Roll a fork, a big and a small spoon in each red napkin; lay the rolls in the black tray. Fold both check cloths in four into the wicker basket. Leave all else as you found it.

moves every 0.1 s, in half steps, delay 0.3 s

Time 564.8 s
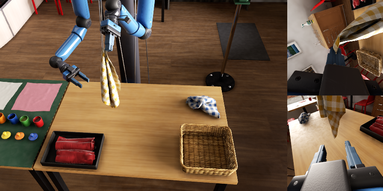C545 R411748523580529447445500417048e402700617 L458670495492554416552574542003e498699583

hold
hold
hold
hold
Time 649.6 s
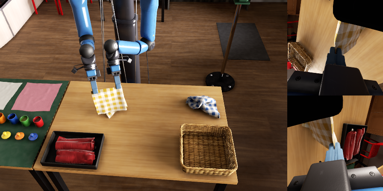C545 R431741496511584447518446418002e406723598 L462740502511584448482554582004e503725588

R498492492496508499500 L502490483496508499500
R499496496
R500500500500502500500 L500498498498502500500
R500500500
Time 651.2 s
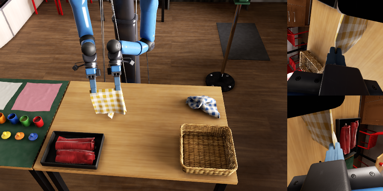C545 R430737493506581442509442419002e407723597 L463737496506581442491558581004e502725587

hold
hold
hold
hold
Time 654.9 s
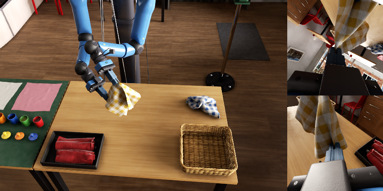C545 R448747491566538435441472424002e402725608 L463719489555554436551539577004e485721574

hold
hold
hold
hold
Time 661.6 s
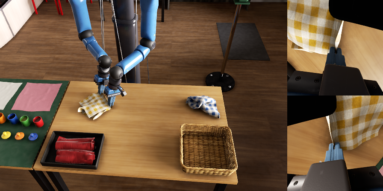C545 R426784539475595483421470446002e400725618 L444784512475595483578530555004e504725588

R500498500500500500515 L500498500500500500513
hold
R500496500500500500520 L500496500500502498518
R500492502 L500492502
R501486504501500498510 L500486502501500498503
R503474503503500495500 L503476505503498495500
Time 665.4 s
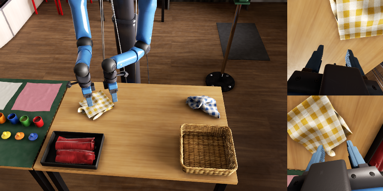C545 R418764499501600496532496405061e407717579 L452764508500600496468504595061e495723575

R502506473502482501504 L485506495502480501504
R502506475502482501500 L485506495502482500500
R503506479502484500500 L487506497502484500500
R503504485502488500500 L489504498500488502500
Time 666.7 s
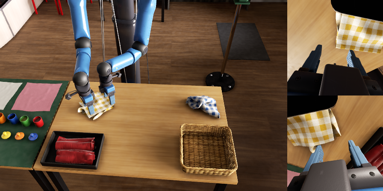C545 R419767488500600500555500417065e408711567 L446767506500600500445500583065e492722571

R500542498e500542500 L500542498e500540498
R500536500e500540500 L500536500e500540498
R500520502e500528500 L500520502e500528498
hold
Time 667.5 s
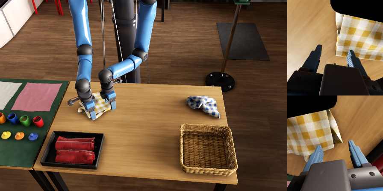C545 R419778488500600500555500417065e408723568 L446779506500600500445500583065e492734571

R502504500505500503500 L501504504507500502496
R507508502510500508500 L500506510512500507487
R509510502515500513500 L501510512515500511500
R509510502518500514500 L501514514519500512483
R507512502517500512500 L502514510517500512500
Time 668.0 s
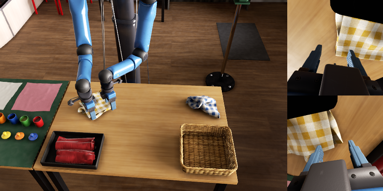C545 R419779489499600502555502417065e408723567 L446779507499600502445498583065e492734571

R502514501514500509500 L501514504515500511497
R499514502510500506500 L499514502510500506500
R499512502505500505500 L497514503507500504497
R499510502503500503500 L499512502
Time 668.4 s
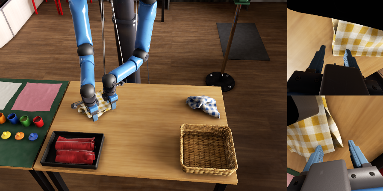C545 R421782489490598514554518418065e412716559 L447782509491598515446483582048e493733569

R499508502502500501496 L500508500502500501500
R499506502
R499502502502500500490
R497502503
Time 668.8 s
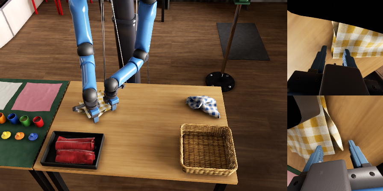C545 R421784489486597520553524419065e414712555 L446785510487597521446476581042e493733567

R497502505500500502495 L499500502
R497502505
R497500505500500500495
R496500507
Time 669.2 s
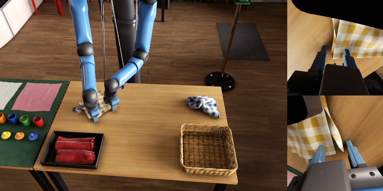C545 R420785490486597521553525419055e413712554 L446786510487597521446475581042e493733567

R496500507500500500494
R495502505
R497500505500500502496
R498500507
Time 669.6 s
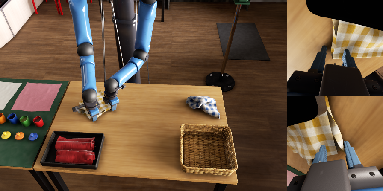C545 R419786491486597521553526419045e413713556 L446786510487597521446475581042e493733567

R498500507502500500497
R497500505
R497500503
hold
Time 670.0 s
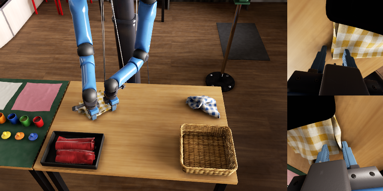C545 R419786493485596522553526419032e413715557 L446786510487597521446475581042e493733567

hold
hold
hold
R500500500495500497497 L500502500495500497497
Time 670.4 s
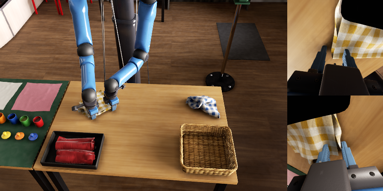C545 R418786493485596522553527420032e412715557 L446786510487597521446475581042e493733567

R500504500486500491496 L500506500488500493500
R499506502481500488500 L499508502483500488500
R497504505480500486500 L499508504483500488500
R499504502485500489500 L499508504486500491500
R500506502 L500504502
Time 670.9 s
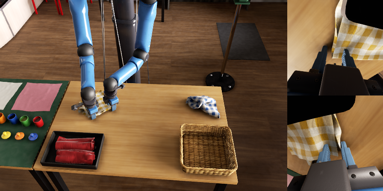C545 R418787493491599514554517418028e410720564 L446787510492599513445484582039e493734570

R500506500 L500504500
R500506500500500500500
R499504502500500500496 L499504502500500500493
hold
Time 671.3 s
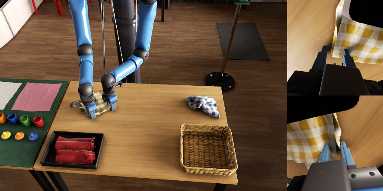C545 R418787493495600507555508417028e409723568 L446787510495600507445492583039e493734572

R497506505500500500492 L497504505500500498488
R497504505 L497506505
R497506505502500500495 L497506505502500500494
R497506505 L498504507
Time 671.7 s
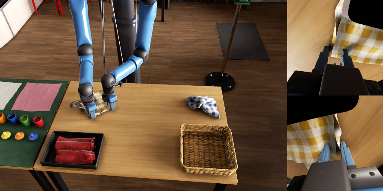C545 R418787494495600506555508417022e409724569 L445787511496600506445492583027e493734573

R495506505500500500495 L497506505500500500495
R495504505 L497504505
R495506505500500500495 L496504507500500500492
R495506505 L496506507
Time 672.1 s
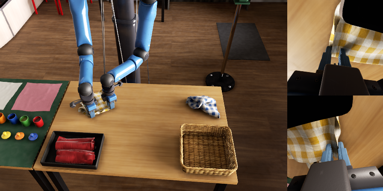C545 R417787495495600506555508417014e408724570 L445787512496600507445492583019e493734573

R497506505502500500497 L498506507502500500496
R497506503 L498506507
R497506503 L496506507502500500495
R495506505 L496504507500500500495
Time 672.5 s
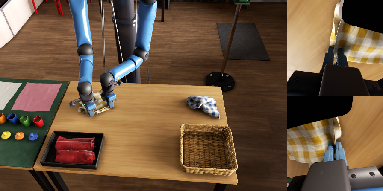C545 R417787496496600506555508417004e408725571 L444787513496600506445492583011e493734574

R495504505
L499506504
hold
L500506502
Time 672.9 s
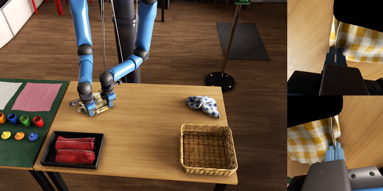C545 R416787496496600506555508417004e408725571 L443786514496600506445492583008e493735574

R499506502 L500506502
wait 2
R499500502500500500500 L500500502500500498500
R499494502498500499500 L499494504497500497500
R498486500495500497500 L499490504497500497500
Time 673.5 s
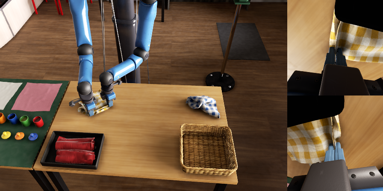C545 R416787496496600506555508417004e408726572 L443786514496600506445492583008e493735574

R499478502493500496500 L499484504495500495500
R499474502492500494500 L499480502493500496500
R499474502493500496500 L499476502493500496500
R499476502493500496500 L499476502492500494500
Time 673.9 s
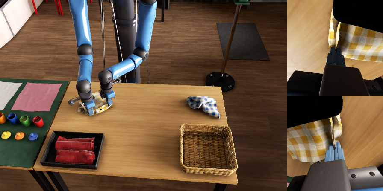C545 R416784497498600502555503417004e407727575 L443783514499600503445497583002e493735575

R499476502493500496500 L499478502493500496500
R499478502495500495500 L499480502495500495500
R498482500495500495500 L499482502495500495500
R500486500 L499488502495500497500
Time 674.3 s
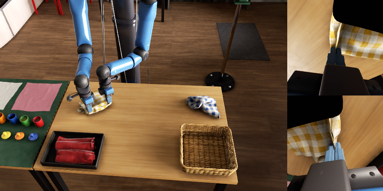C545 R416779497501600497555497417004e406729577 L443779515502600498445503583002e493735576

R500492500498500499500 L500492502498500499500
R500496500
hold
L500500500
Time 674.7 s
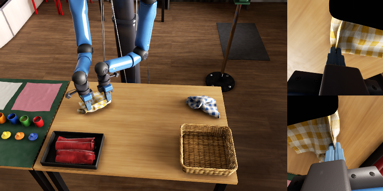C545 R415775497504600494555493417004e405730579 L442775515504600494445507583002e492735577

hold
R500498500
R499494502495502497500 L500494500495502497500
R499486504490504494500 L500486500490504494500
R498480507488506493500 L500480502488506493500
R497476505486508491500 L500474500486508491500
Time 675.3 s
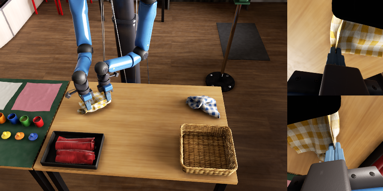C545 R415775497504600493555492417004e405730581 L443775515505600493445508583002e492735577

R497474505483508490500 L501474498483508490500
R496472507483508490500 L501474498483508490500
R496472507483508490500 L501472498483508490500
R497472505483510490500 L503470497483510490500
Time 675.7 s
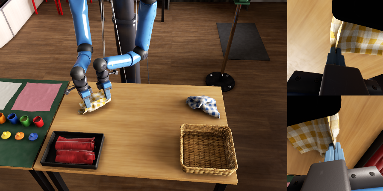C545 R415771498509598484551482416004e404732585 L443771515509598484449518584002e492735578

R498472507483510490500 L503472497483510490500
R498472507484510492500 L503472495486510491500
R498470507486512493500 L503470495486512493500
R499470506486512493500 L503470495486512493500
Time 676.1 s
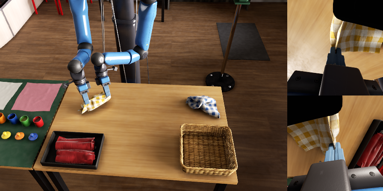C545 R414764500515594468542465416004e402735595 L443764514516594469458535584002e492736581

R499468506486514495500 L502468493486514493500
R498466509488514495500 L504466491486514495500
R498466509489514497500 L504466491489514497500
R498466507489516497500 L504466491491516496500
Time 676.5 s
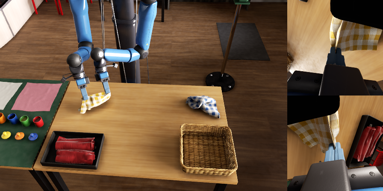C545 R413757501517588456532453418004e402736601 L444757513517589457468546583002e493736583

R499468504491516496500 L503468489491516496500
R499472504491516498500 L503470489491514498500
R499474504494514499500 L503474489492514500500
R501474504494514499500 L503476489494514499500
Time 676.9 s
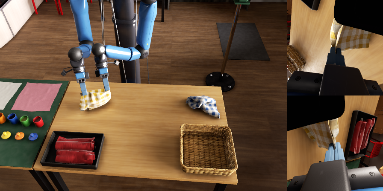C545 R413750503514584448522446419004e402737605 L444751511515585449478553582002e494736583

R500476502493514498500 L503478489493514498500
R500480500496512499500 L503478487494514499500
R500482500498512500500 L503480487496512499500
R502480500498512499500 L503480487498512499500
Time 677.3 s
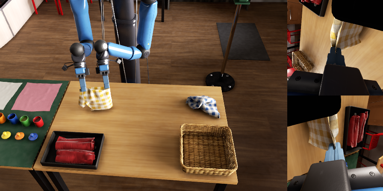C545 R413744504508581441511441420004e402737607 L445744508508581442489559580002e495736584

R502482500496512499500 L501482487498512500500
R502484500498512500500 L501484487498512500500
R502484501498512500500 L503484487498512500500
R502484501498512500500 L503484485498512500500
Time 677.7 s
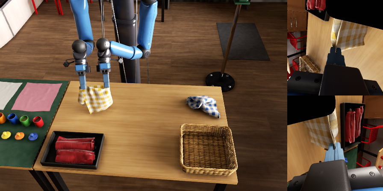C545 R413740504503579439504439421004e403737606 L446740506504579439496561579002e496736584

R502488500498510500500 L503488487498510500500
R502492500498508500500 L502492489498508500500
R502494500500508500500 L500494492498506500500
L501496494498504500500
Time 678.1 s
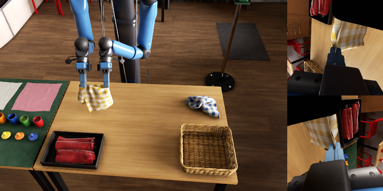C545 R414737504497578438497438422004e404737605 L446737503498579438503562579002e496736583

R500498500500502500500
L500500500
hold
hold
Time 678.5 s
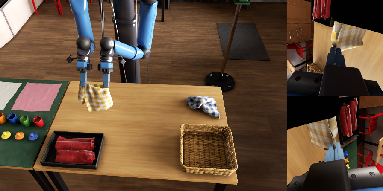C545 R414735504494578438493437422004e404737603 L446735501494578437507563577002e496736582

hold
hold
hold
hold
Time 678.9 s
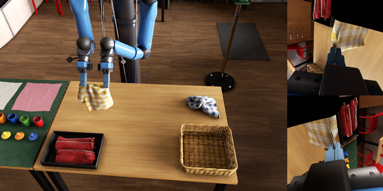C545 R414735504494578438493437422004e404737603 L446735501494578437507563577002e496736582

hold
R500494492 L500494490500502500500
R500488482498502500500 L499488478500504500500
R497482470498504499500 L498482466500504500500
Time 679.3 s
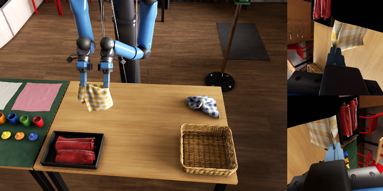C545 R414735504494578438493437422004e404737603 L446735501494578437507563577002e496736582

R497480462498506499500 L496478458498504500500
R496478458498506500500 L495478454498504500500
R496478460498504500500 L495480454498506499500
R496480460498504500500 L497480453498506499500
